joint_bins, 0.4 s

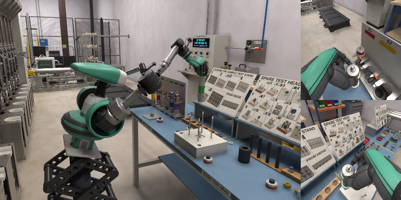R joints 152 21 -99 56 -102 96 -80, 682 -190 1222, 46 21 -86, 43 -90 0, 20, tips 15 22 124, 15 69 125, 7 45 63, -10 43 56, -22 42 50. L joints 135 63 -98 81 59 -85 103, 668 485 1036, 49 -10 -86, -18 -98 1, 20, tips 14 -22 124, 14 -70 125, 7 -45 63, -10 -43 56, -22 -42 51. Torso joints 120. Base. Camera -137 -1325 1407, 38 89 -25, 92 -39 0

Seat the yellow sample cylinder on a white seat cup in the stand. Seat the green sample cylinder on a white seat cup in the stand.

128 128 128 129 128 128 129 13 128 128 128 128 128 128 128 128 128 128 128 128 128 128 128 114 93 127 72 130 156 122 14 128 128 128 128 128 128 128 128 128 128 128 128 128 128 128 129 128 128 128
